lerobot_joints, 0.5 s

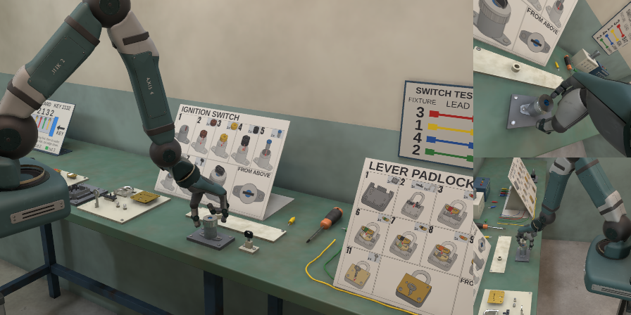R joints 22 35 134 -25 0, 480 -153 64, 0 0 -100, 93 -37 0, 36, tips 15 11 124, 15 82 125, 7 43 74. Torso joints 721. Camera -310 -1100 650, 65 69 -32, 73 -68 -1
{"j1.pos": 22.0, "j2.pos": 34.8, "j3.pos": 133.5, "j4.pos": -25.4, "j5.pos": 0.0, "grip.pos": 38, "thumb_x.pos": 15.3, "thumb_y.pos": 11.3, "thumb_z.pos": 124.3, "index_x.pos": 15.2, "index_y.pos": 81.8, "index_z.pos": 125.0, "middle_x.pos": 6.6, "middle_y.pos": 43.3, "middle_z.pos": 73.6, "t1.pos": 721.5}

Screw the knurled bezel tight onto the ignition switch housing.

{"j1.pos": 20.4, "j2.pos": 35.0, "j3.pos": 133.2, "j4.pos": -25.5, "j5.pos": -3.1, "grip.pos": 37, "thumb_x.pos": 15.4, "thumb_y.pos": 13.7, "thumb_z.pos": 124.3, "index_x.pos": 15.2, "index_y.pos": 79.5, "index_z.pos": 125.0, "middle_x.pos": 6.6, "middle_y.pos": 43.6, "middle_z.pos": 73.4, "t1.pos": 721.5}
